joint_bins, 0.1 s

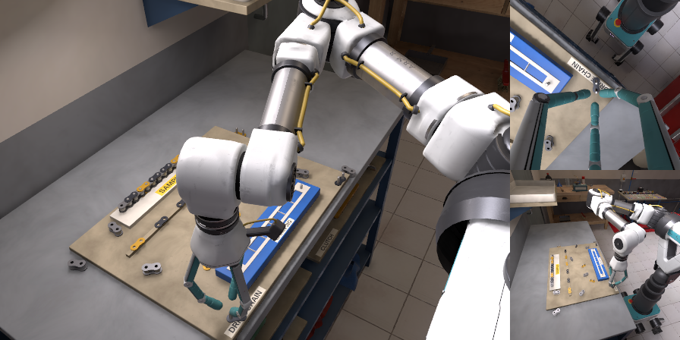R joints 108 28 -96 139 97 -82 10, 375 9 58, 0 0 -100, -16 99 0, 18, tips 0 -16 200, 14 8 200, -13 8 200. Torso joints 276. Base. Camera 104 314 694, 43 -63 -65, -84 -54 -3

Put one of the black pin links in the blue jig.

126 128 126 128 124 129 129 14 128 130 128 126 127 128 130 127 128 128 128 128 128
